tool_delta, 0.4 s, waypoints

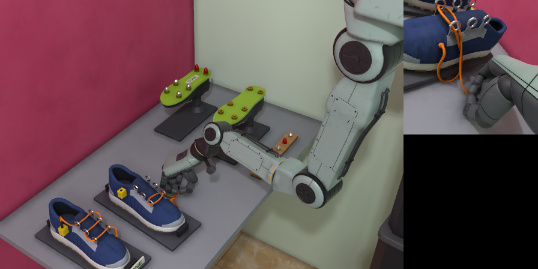R -82 1130 1176, 0 100 0, -99 0 11, 0, tips 22 46 129, 25 63 131, 8 53 82, -13 50 73. Base. Camera 1928, 0 61 79, 100 1 0

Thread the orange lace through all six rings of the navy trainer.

R500501469500500501500t501505498i501496498m500500500r500500500 B500500500
